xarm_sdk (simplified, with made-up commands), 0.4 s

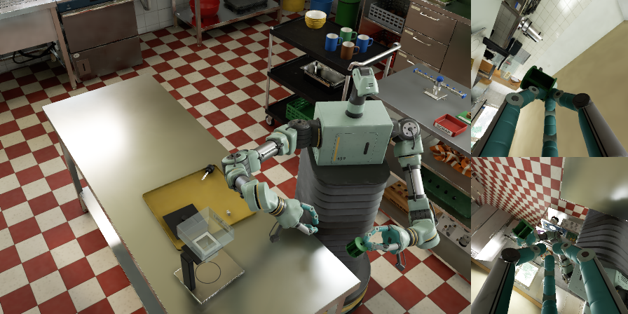R 532 -250 341, -5 75 -66, -99 -14 -9, 13, tips 0 -15 146, 12 7 146, -13 7 146. L 582 -80 308, 25 -95 20, 90 31 32, 1, tips 0 7 146, 9 -7 146, -6 -2 146. Base. Camera 1445 -542 1453, -75 4 -66, 5 100 0
right.set_servo_cartesian([531.8, -250.0, 341.1, -172.2, 48.5, -75.9])
right.set_gripper_position(76)
right.move_thumb(0.0, -14.5, 146.3)
right.move_index(12.3, 6.9, 146.4)
right.move_middle(-12.5, 7.1, 146.2)
left.set_servo_cartesian([581.8, -79.8, 307.9, 57.2, 67.8, -15.9])
left.set_gripper_position(5)
left.move_thumb(0.0, 6.5, 146.2)
left.move_index(9.4, -7.0, 146.1)
left.move_middle(-6.5, -2.5, 145.9)
base.move(0.0, 0.0, 0.0)

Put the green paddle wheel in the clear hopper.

right.set_servo_cartesian([554.1, -207.0, 334.4, -177.8, 55.5, -88.1])
right.set_gripper_position(83)
right.move_thumb(0.0, -14.8, 146.4)
right.move_index(12.5, 7.0, 147.0)
right.move_middle(-13.4, 7.3, 146.8)
left.set_servo_cartesian([581.7, -80.0, 307.9, 57.2, 67.8, -15.8])
left.set_gripper_position(0)
left.move_thumb(0.0, -1.7, 142.0)
left.move_index(-0.6, 0.1, 140.0)
left.move_middle(4.6, 2.7, 139.9)
base.move(0.1, 0.0, 0.0)
